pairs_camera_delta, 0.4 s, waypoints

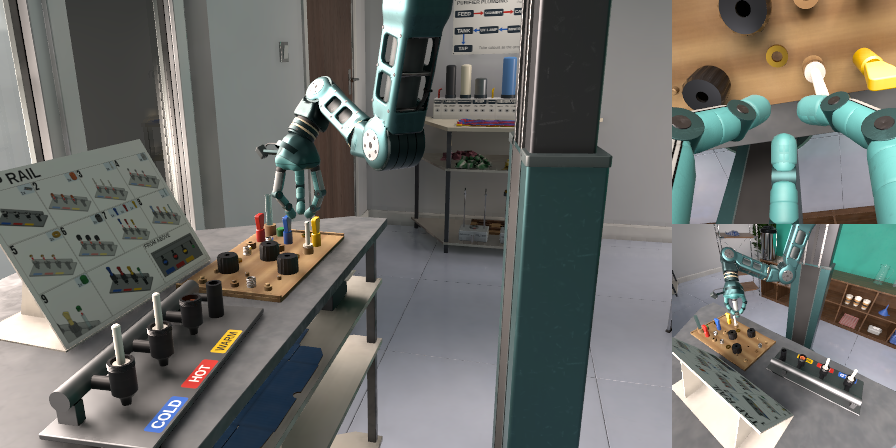R -75 -29 1230, 3 96 29, 85 -17 50, 22, tips 0 -19 153, 17 10 152, -17 10 153. Base. Camera 439, -3 -96 -29

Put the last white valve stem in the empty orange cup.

position x=+11 y=-6 z=+29 rotation rx=-0.1 ry=+0.6 rz=+0.0 index index_x=+0 index_y=+0 index_z=+0 middle middle_x=+0 middle_y=+0 middle_z=+0 | base forward=+0 left=+0 turn_left=+0.0
